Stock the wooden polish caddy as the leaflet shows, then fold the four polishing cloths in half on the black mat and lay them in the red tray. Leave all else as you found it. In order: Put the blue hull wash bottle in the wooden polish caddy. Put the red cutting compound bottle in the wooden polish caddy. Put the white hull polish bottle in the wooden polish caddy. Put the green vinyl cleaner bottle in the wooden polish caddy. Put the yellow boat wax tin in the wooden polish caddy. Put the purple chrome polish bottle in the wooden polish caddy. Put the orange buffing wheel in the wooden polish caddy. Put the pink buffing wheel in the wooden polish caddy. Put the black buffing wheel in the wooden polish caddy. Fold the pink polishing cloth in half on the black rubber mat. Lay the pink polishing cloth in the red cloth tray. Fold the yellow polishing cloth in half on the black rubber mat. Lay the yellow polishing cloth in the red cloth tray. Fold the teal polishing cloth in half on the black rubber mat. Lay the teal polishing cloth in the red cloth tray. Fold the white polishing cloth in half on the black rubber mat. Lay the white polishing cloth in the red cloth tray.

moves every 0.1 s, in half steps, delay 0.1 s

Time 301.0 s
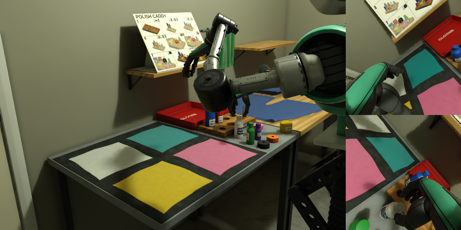C518 R574616600500600500408500540038t515521624i521573626m504574625r488574622l472577610e680580590 L527561557500600500575500434096t515512623i521394624m504394625r487393622l472396602e529555469

R502514501t500499500m500499500e504498500
R502506501m500499500e503496502
Re502498501
hold
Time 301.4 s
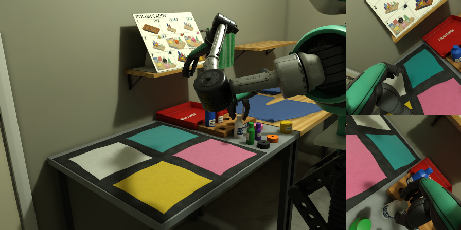C518 R574620601500600500408500540035t515522624i521572625m504573625r488573622l472575610e681580590 L527561557500600500575500434096t515512623i521394624m504394625r488393622l472396602e529555469

hold
Rt500502500i500497500m500497500r500497500l500498500
Rt500504500i500495500m500495500r500495500l500496500
Rt500504500i500495500m500495500r500495500
Rt500504500i500494500m500495500r500494500l500496500
Rt500504500i500494500m500495500r500494500l500495500
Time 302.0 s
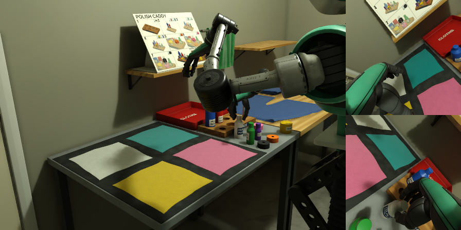C518 R574620601500600500408500540027t515525624i521567626m504567625r488568622l472572610e681580590 L527561557500600500575500434096t515512623i521394624m504394625r488393622l472396602e529555469

Ri500494500m500495500r500494500l500495500
Rt500504500i500494500m500495500r500494500l500494500
Rt500501500i500494500m500495500r500494500l500494500
Rt500499500i500499500m500495500r500494500l500494500
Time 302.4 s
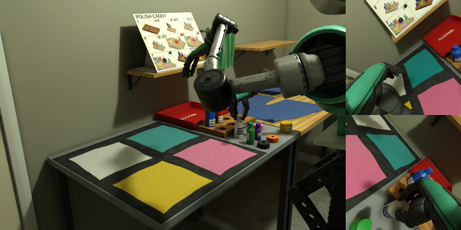C518 R574620601500600500408500540019t515528624i521562626m504562625r488561622l472566610e681580590 L527561557500600500575500434096t515512623i521394624m504394625r488393622l472396602e529555469

Rt500504499i500497499m500499500r500495500l501493500
Rt501512497i500495498m500500499
Rt501515496i499493497m500499498
hold
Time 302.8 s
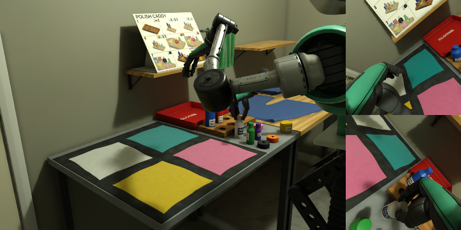C518 R574620601500600500408500540016t515529624i521560626m504561626r488555622l473557610e681580590 L527561557500600500575500434096t515512623i521394624m504394625r488393622l472396602e529555469

Ri499491497m500496498r500499500l500499500
Rm500495499
Rt501512497
Rt501513497
